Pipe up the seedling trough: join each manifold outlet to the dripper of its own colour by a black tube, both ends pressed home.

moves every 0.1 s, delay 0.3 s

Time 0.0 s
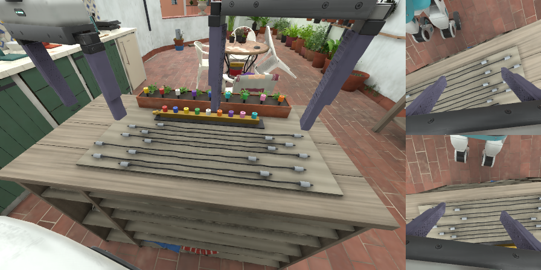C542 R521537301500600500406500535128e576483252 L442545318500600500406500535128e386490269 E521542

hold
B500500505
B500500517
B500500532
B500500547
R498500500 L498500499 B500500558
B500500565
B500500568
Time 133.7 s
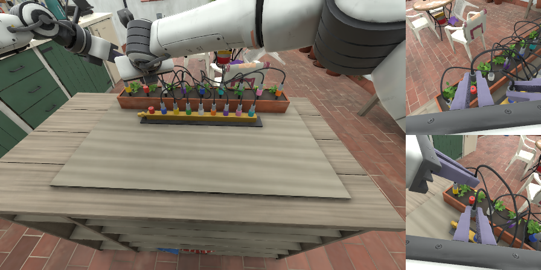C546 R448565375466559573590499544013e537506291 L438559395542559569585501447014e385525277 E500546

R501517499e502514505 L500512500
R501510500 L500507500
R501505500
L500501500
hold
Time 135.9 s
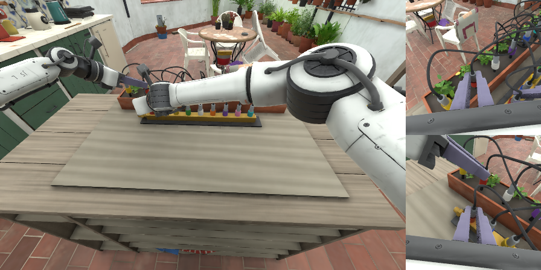C546 R446588376454557568583500556013e541527300 L437578400553557563577499436014e389540284 E500546

R500522497494514498500 L497528498494486503500
R500515498495509498500 L498520498495492502500
R500508499497503499500 L498511499497497501500
R500501500498501499500 L499502500499499501500
R500495501499501500500 L500496501500500500500
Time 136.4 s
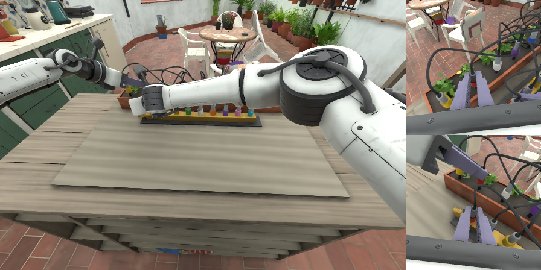C546 R446588376463556574589500545013e537528299 L437578400544557569584500446014e386537282 E500546

R500494501 L500494501
hold
L500494501501499500500
hold
hold
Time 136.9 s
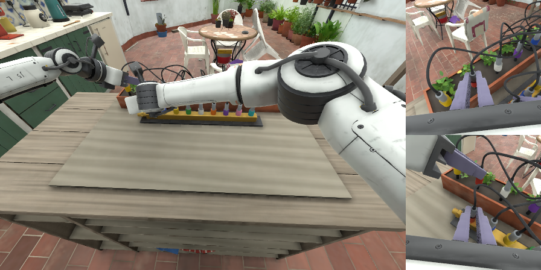C546 R447588374466558574591500542013e536527297 L437578398543557570586500448014e386535279 E500546

R500494501502500501512 L500494500502500500512
hold
hold
hold
hold
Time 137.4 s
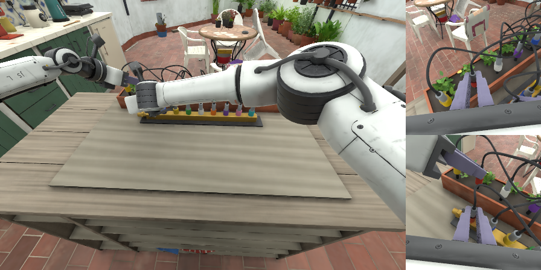C546 R447588374466559573591501542013e536527297 L437578398542558570586500448014e386534279 E500546

L500503500
R501504498 L499502500
R503499494e503493500 L497497495
R506492488 L493491489
R510485479 L488485480e484490483
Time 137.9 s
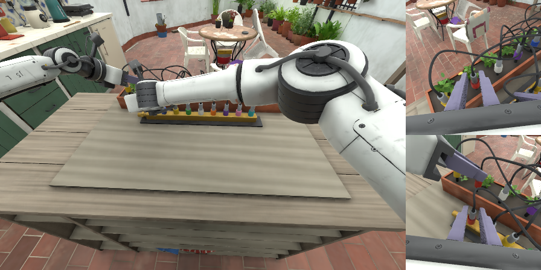C546 R446586375465557575591500542025e536526297 L437576399542557571586501449026e386534279 E500546

R512480472 L484480473e479488475
R517477469 L483477468e477491470
R522477469 L484478464e478492468
R529480473 L486482461
R535484477499500499539 L489486457499500499539
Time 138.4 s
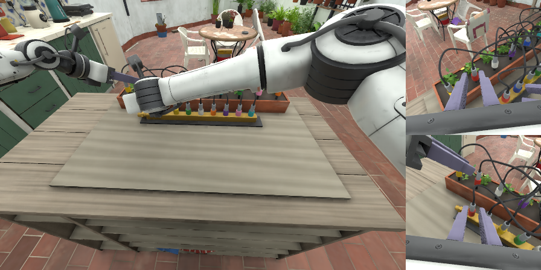C546 R451580366465557575591501542025e543518298 L432570391542556571586501449026e379531272 E500546

R540487483e540483494 L492492455
R544491487e543485492 L496496454
R546494490e544489490 L498499456
R546495492e544493488 L499499460
R545495493e544495486 L499500467
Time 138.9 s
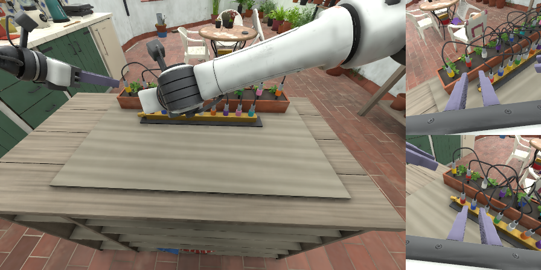C546 R468569353465557575591500542025e562506295 L425561368542556571586500449026e367530251 E500546

R545494493e544496483 L499500474
R545495492e544498480 L500500483
R544495492e543500477 L500501491
R545495493e542501474 L500501496
R544494493e542503471
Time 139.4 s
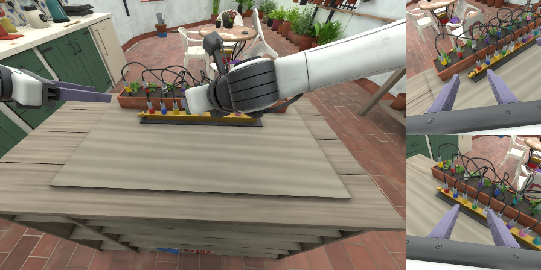C546 R495565348465557575591500542064e586502288 L424560347542556571586500449065e362534234 E500546

R543494493e541505468
R540495493500500500500e536508467
R534496494e529509471
R527497495e522508477
R518497497
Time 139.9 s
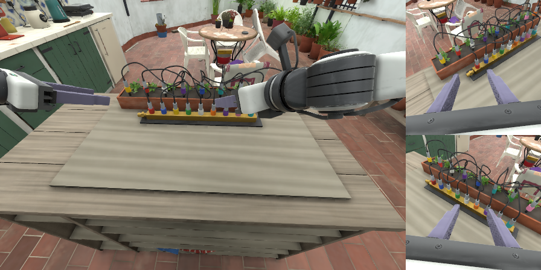C546 R517562344465557574591500542064e610504273 L424561345542556571586500449065e362535232 E500546

R511499498
hold
R501500500
hold
hold
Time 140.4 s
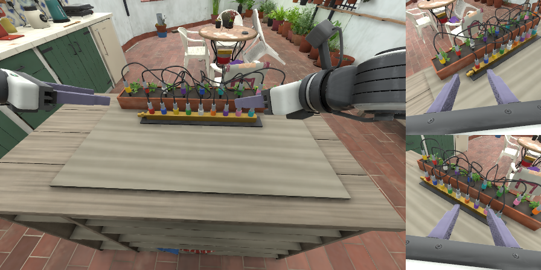C546 R531561342465557574591500542064e621508262 L424561345542557571586500449065e362535232 E500546

hold
hold
hold
hold
hold
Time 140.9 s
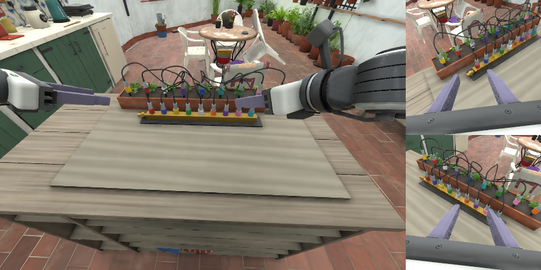C546 R531561342465557574591500542064e622508261 L424561345542557571586500449065e362535232 E500546

hold
hold
